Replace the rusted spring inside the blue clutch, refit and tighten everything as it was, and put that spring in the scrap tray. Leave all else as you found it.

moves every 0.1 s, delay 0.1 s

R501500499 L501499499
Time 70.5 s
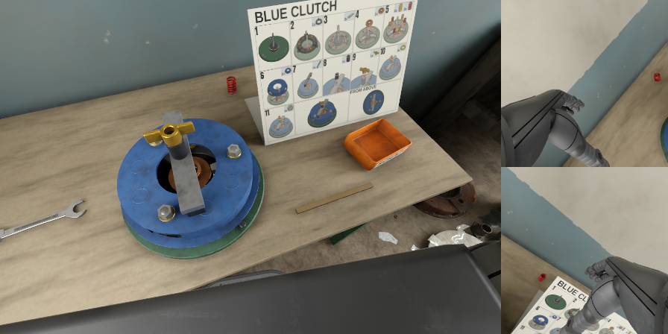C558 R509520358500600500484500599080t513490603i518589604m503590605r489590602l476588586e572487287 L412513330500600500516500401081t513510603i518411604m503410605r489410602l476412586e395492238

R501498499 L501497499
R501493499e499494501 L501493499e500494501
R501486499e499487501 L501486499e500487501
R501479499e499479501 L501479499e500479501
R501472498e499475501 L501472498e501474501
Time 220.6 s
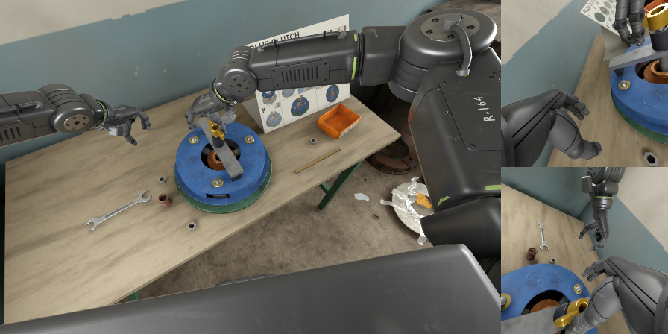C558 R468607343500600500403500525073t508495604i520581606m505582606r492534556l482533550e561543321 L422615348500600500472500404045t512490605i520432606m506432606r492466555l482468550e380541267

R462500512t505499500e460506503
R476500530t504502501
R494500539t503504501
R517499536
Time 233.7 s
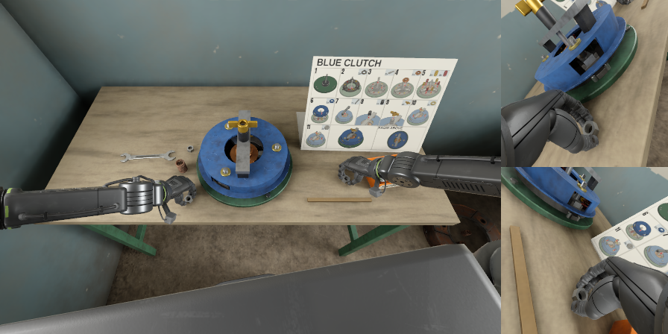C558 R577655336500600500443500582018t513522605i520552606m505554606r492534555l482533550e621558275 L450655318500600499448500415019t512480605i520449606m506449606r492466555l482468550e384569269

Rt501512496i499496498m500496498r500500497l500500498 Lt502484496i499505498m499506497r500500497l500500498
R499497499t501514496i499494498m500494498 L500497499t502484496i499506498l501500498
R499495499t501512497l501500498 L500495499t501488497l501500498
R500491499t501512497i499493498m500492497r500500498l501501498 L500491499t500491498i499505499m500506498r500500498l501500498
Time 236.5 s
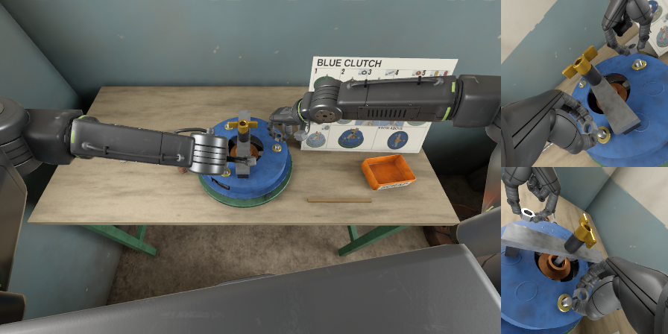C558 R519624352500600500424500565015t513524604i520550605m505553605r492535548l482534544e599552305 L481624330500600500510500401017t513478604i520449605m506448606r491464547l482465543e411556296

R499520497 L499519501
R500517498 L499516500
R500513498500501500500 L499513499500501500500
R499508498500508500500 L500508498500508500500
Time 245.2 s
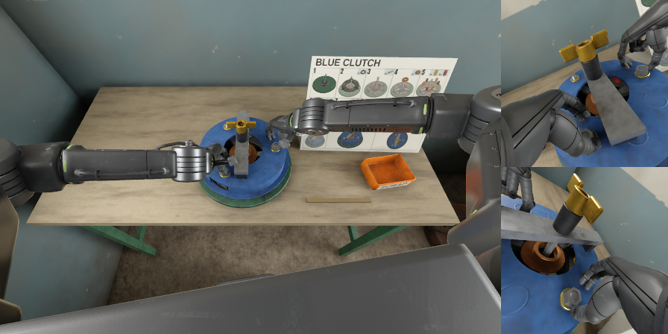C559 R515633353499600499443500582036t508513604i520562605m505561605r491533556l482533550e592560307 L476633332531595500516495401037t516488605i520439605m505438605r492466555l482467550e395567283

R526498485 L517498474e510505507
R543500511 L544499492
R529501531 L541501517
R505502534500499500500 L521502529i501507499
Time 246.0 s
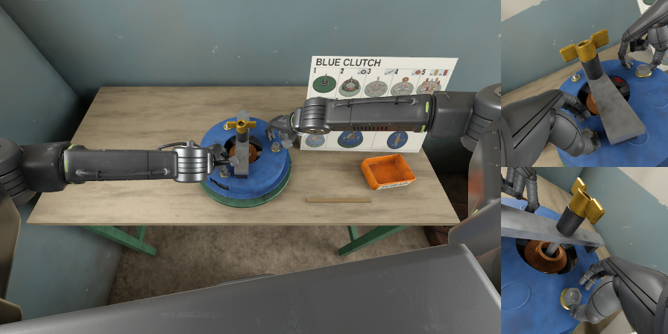C559 R516633353500600499435500576036t510513605i520562605m505561605r491533556l482533550e593558307 L477632332528596501519496402036t517487605i520439605m505438605r492466555l482467550e398567285

R513497498501485500500 L513497491502495504500t497497500
R514499502t500501500 Lt499499500
L507499499
Lt501500500
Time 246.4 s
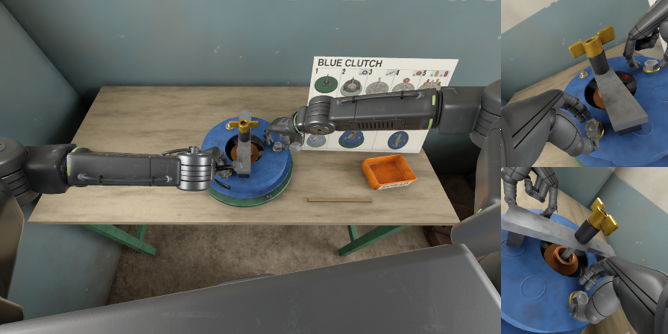C558 R519632352500600500423500564032t513517604i520562605m505561605r491533556l482533550e597555306 L480632330524597505524499403032t512483604i520439605m505438605r492466555l482467550e403569289

hold
hold
hold
R500500499t500503500i500497500m500497500 L501501499t500498500i500503500m500503500
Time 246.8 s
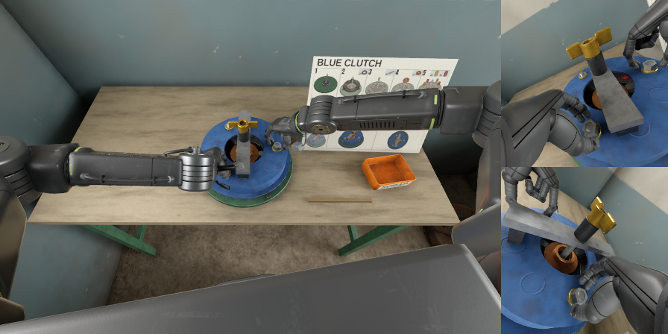C558 R519632352500600500423500564032t513517605i520562605m505561605r491533556l482533550e597555306 L480632330524597505524499403032t513483604i520439605m505438605r492466555l482467550e404569289

Rt500505500i500495500m500495500 L501501498t500495500i500505500m500505500
Rt500505500i500495500m500495500 Li500505500m500505500
R499500498t500505500i500495500m500495500 Lt500496500i500505500m500505500
Rt500499500i500495500m500495500 Lt500496500i500505500m500505500
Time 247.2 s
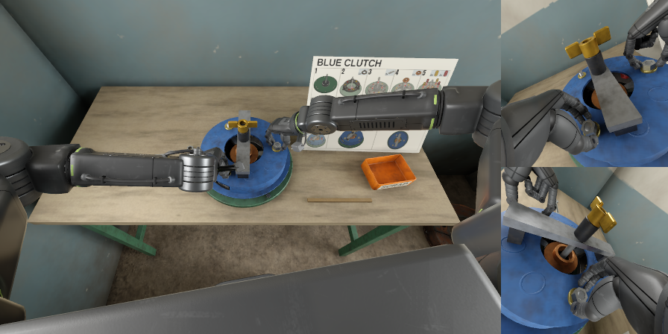C558 R519632352500600500423500564023t513521605i520557605m505556605r491533556l482533550e597555306 L480632330524597505524499403023t513478604i520444605m505443606r492466555l482467550e404569289

R499500498500501500500t500499500i500495500m500495500 L500500499500501500500t500496500i500501500m500500499
R499500498500508500500i500495500m500500499 L500500499500508500500t500496500m500499499
R500500498500516500500i500495500m500501499e499506500 L500500499500516500500t500497499i499504499m500504499
R500499498500522500500t501510498i499497499m500494498r500500499l501500499 L499499499500522500500t501489497i499509498m500509498r500500498l500499498
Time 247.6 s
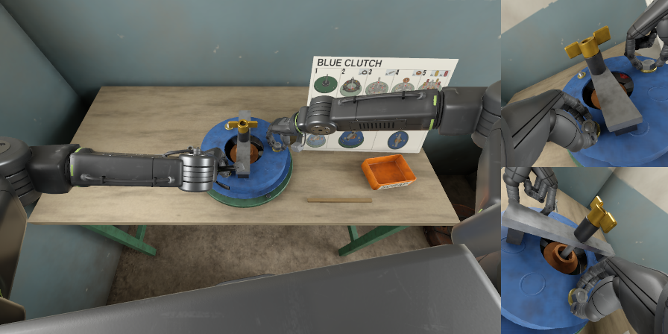C558 R519632352500600500426500568021t512520605i520552606m505555605r491533556l482533550e597557305 L480632329524597504520499402019t513476605i520444606m505443605r492466555l482467550e403568288

R500499499500525500500t502518495i498493497m500490497r500500497l501500498 L499499500500524499500t501483494i498513496m500512496l501500498e488486495
R500499499500525500500t502523492i498490495m499487495 L500499499500525499500t501485495i498511497m500510497r500500497l501500498
R501499499500525500500t501520493l501500498 L501499499500525499500t500483494i498512496l501500498
R501499499501525500500t500513496i499494498m499489496r500500498l501500498 L501499499500526500500t499481493i498513496m499509497r500500498
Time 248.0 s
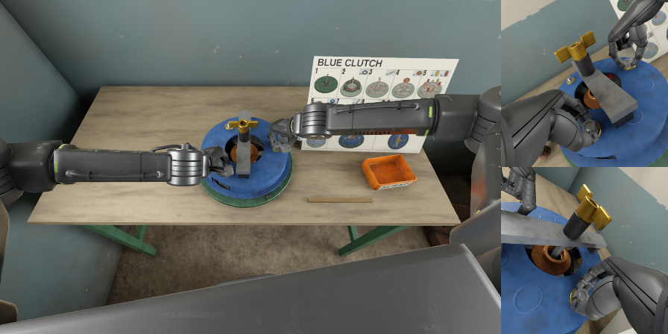C558 R519632351500600499448500586014t513525604i520549604m505554605r491533553l482533548e597560305 L480632330525597497492499400017t516475604i520445606m505447605r492466553l482467548e399564286

R501498499501524500500t501514496r500500498 L501499499500524500500t498480492i498514495r500500498l500500498e497480502
R501498499501517500500t502516495i498493498m500487495r500500498l500500498 L500499499500517500500t497480492r500500498l500500498
Rt503518494i498492497m500486494r500500498l500500498 Lr500500498
Rt504519493m499485493r500500498 L500499498
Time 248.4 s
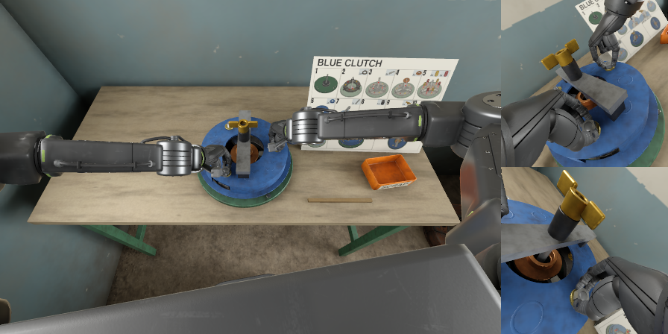C559 R519632352499600500471499596013t511525604i520549605m506554606r492533551l482533546e595563306 L481632330523597491468499405015t517474604i520447605m504447604r492466550l482467545e398559287

Rr500500498l500501498 L500499498500501500500t495480492i499512496r500499498l500499498
Rr500501498
Lt494480492r500499498
Rt502510498i499496499m500492497
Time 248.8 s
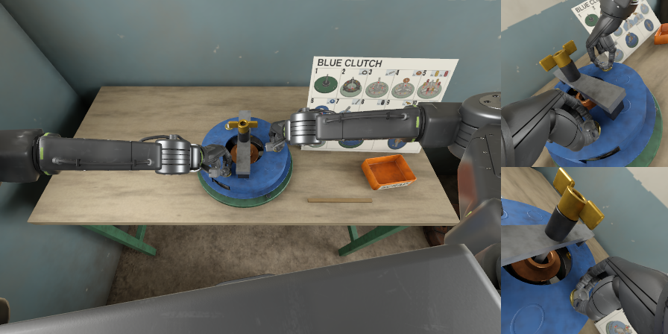C558 R519632352499600501472499596013t511526604i520549605m505554606r492534549l482534544e595563306 L481632330523597491467499406014t517474604i521447605m504447604r492465548l482466544e398559287

Rt499500500i500499500m501500500r500499501l500499501 Lt493480492r500499499l500499499
R502498499t500499500i500501500m500501500
Rt500499500i500502500m500501500
Rt500498500m499502500 Lt492480492r499499499
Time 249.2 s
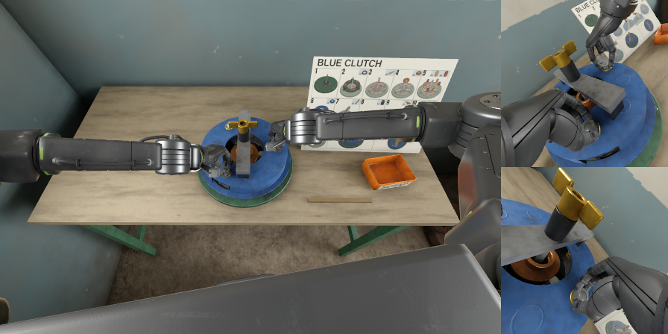C558 R519632352499600501472499596017t511524604i521551605m505556606r492533549l482533545e595563306 L481632330523597491467499406014t516474604i521447605m504447604r492465547l482465543e398559287

Rt500498499i499502499m500502499
Rt500493500i500509499m500506499r500500502l500500501
Rt501495500i500511499l500500503
Ri499509500m500503500r500501504
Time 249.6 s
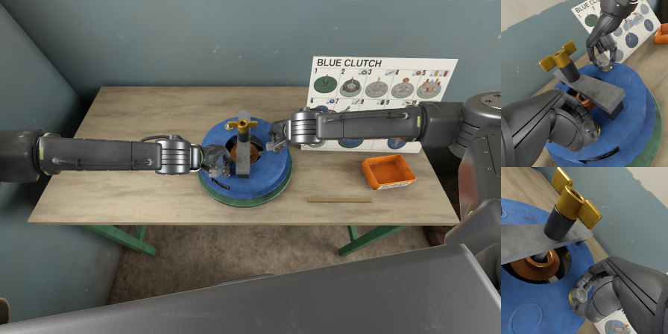C558 R519632352499600500472499596027t511519604i520557605m505560605r492533550l482533545e595563306 L480632330523597491467499406014t515474604i521448605m504447604r491464547l482465542e398559287

R499499499t501497501i499505501m500503500 Lt495488496i499506498m501505499
Rt501492501i500507501m500507500r500501503l501500501 Lt499498500i500501500m500501500
R499496499r500500502l501500501 L499497498t500501500i500499500m500499500
R499492499l500500501 L499494498t500501500i500498500m500499500
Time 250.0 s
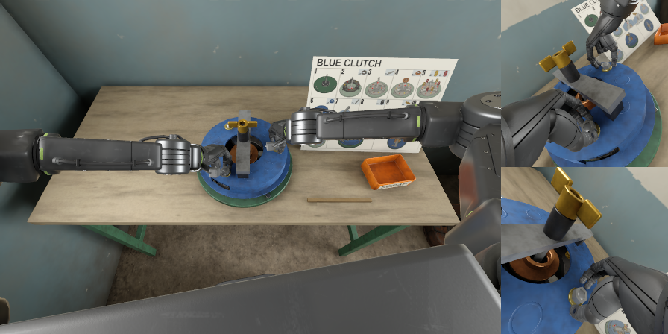C558 R519632352499600500472500596041t512513605i520567605m505566605r492534554l482533548e594563306 L480632330523597491467499406016t515476605i521447605m504446605r491464547l482465542e398559287

R499485499i500501500l500500501 L499490498t500502500i500498500m500498500
R500478499l500500501 L500484499t500502500i500498500m500498500
R500471498l500500501 L497480502t499507500i500493500m500493500r500501502l500501502
R500464499 L490476509501498502500t499511500i499488500m500488500r500501503
